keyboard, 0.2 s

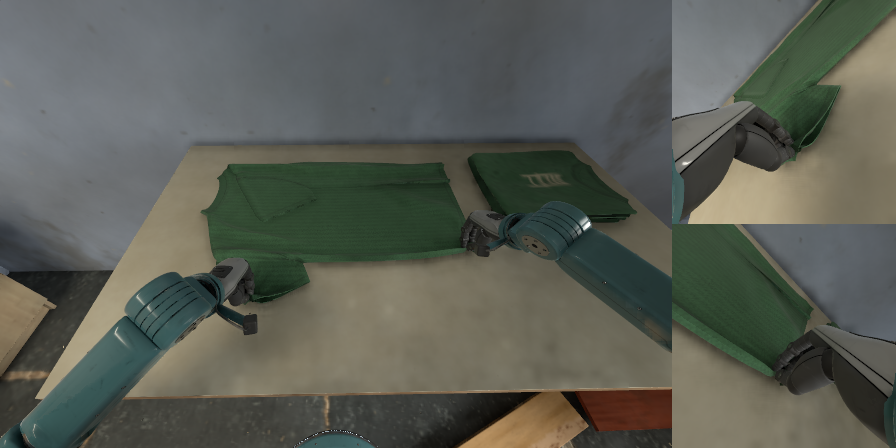R 309 497 368, 0 100 4, 0 -4 100, 0, tips 14 47 121, 24 54 124, 4 57 125. L -183 498 246, 0 100 4, 0 4 -100, 0, tips 16 -45 121, 22 -55 125, 4 -55 123. Base. Head 0 49. Camera 513, 0 75 66, 100 0 0

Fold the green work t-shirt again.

R> r4 L> r9 w3
